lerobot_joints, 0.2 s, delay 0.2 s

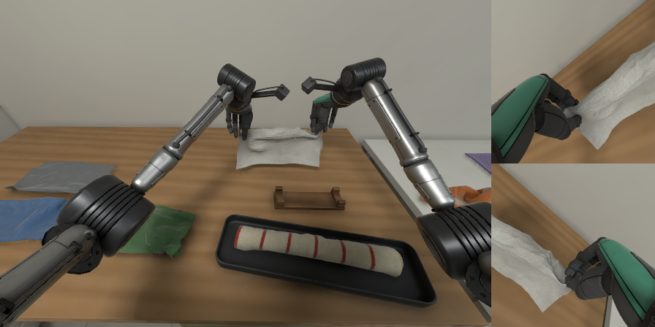R joints 61 24 -26 79 31 -85 15, 659 -219 1015, 0 -1 -100, 100 6 0, 0, tips 16 43 123, 21 55 126, 4 53 125, -13 48 122, -27 50 109. L joints 68 1 -41 65 18 -85 35, 657 3 998, -1 1 -100, -100 2 1, 0, tips 14 -38 123, 23 -50 125, 5 -50 125, -13 -47 122, -28 -49 109. Torso joints 273. Base. Head 0 35. Camera 129 0 1336, 76 0 -65, 0 -100 0
{"right_j1.pos": 60.6, "right_j2.pos": 24.1, "right_j3.pos": -26.4, "right_j4.pos": 78.5, "right_j5.pos": 30.8, "right_j6.pos": -85.4, "right_j7.pos": 15.1, "right_grip.pos": 0, "right_thumb_x.pos": 16.0, "right_thumb_y.pos": 43.0, "right_thumb_z.pos": 122.7, "right_index_x.pos": 20.7, "right_index_y.pos": 55.4, "right_index_z.pos": 125.7, "right_middle_x.pos": 4.3, "right_middle_y.pos": 52.7, "right_middle_z.pos": 124.9, "right_ring_x.pos": -12.9, "right_ring_y.pos": 48.3, "right_ring_z.pos": 121.5, "right_little_x.pos": -27.5, "right_little_y.pos": 50.5, "right_little_z.pos": 109.5, "left_j1.pos": 68.3, "left_j2.pos": 0.7, "left_j3.pos": -41.4, "left_j4.pos": 65.1, "left_j5.pos": 18.0, "left_j6.pos": -84.9, "left_j7.pos": 35.2, "left_grip.pos": 0, "left_thumb_x.pos": 14.5, "left_thumb_y.pos": -38.5, "left_thumb_z.pos": 122.9, "left_index_x.pos": 22.6, "left_index_y.pos": -50.4, "left_index_z.pos": 125.1, "left_middle_x.pos": 4.6, "left_middle_y.pos": -50.0, "left_middle_z.pos": 124.7, "left_ring_x.pos": -12.5, "left_ring_y.pos": -46.7, "left_ring_z.pos": 121.9, "left_little_x.pos": -27.7, "left_little_y.pos": -48.6, "left_little_z.pos": 108.7, "t1.pos": 273.4, "forward.pos": 0.0, "left.pos": 0.0, "turn_left.pos": 0.0, "pan.pos": 0.0, "tilt.pos": 35.4}

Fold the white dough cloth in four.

{"right_j1.pos": 61.0, "right_j2.pos": 24.1, "right_j3.pos": -26.3, "right_j4.pos": 78.7, "right_j5.pos": 30.8, "right_j6.pos": -86.0, "right_j7.pos": 15.4, "right_grip.pos": 1, "right_thumb_x.pos": 17.9, "right_thumb_y.pos": 60.9, "right_thumb_z.pos": 114.7, "right_index_x.pos": 19.8, "right_index_y.pos": 43.2, "right_index_z.pos": 121.0, "right_middle_x.pos": 4.8, "right_middle_y.pos": 46.6, "right_middle_z.pos": 121.9, "right_ring_x.pos": -12.9, "right_ring_y.pos": 49.1, "right_ring_z.pos": 121.5, "right_little_x.pos": -27.4, "right_little_y.pos": 51.1, "right_little_z.pos": 109.4, "left_j1.pos": 68.8, "left_j2.pos": 0.7, "left_j3.pos": -41.1, "left_j4.pos": 65.0, "left_j5.pos": 18.3, "left_j6.pos": -85.2, "left_j7.pos": 34.8, "left_grip.pos": 0, "left_thumb_x.pos": 17.0, "left_thumb_y.pos": -57.1, "left_thumb_z.pos": 115.1, "left_index_x.pos": 20.2, "left_index_y.pos": -39.0, "left_index_z.pos": 120.1, "left_middle_x.pos": 4.4, "left_middle_y.pos": -44.8, "left_middle_z.pos": 121.7, "left_ring_x.pos": -12.5, "left_ring_y.pos": -46.6, "left_ring_z.pos": 122.0, "left_little_x.pos": -27.7, "left_little_y.pos": -48.7, "left_little_z.pos": 108.7, "t1.pos": 273.4, "forward.pos": 0.0, "left.pos": -0.2, "turn_left.pos": 0.0, "pan.pos": 0.1, "tilt.pos": 35.4}
